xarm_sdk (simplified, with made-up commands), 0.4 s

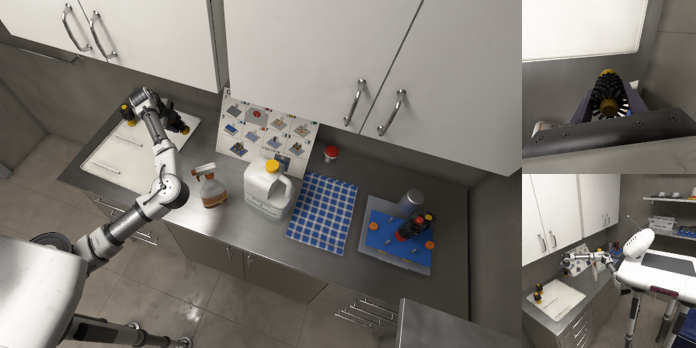R 874 -65 188, 37 -19 -91, 93 9 36, 50. Base. Camera 147 -569 1124, 52 10 -85, 23 -97 3
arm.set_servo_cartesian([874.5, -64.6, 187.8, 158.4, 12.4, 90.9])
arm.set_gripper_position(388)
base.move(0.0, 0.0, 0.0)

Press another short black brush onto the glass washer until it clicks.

arm.set_servo_cartesian([858.7, -141.3, 238.1, 141.4, 19.5, 83.0])
arm.set_gripper_position(308)
base.move(0.1, -0.3, 0.0)
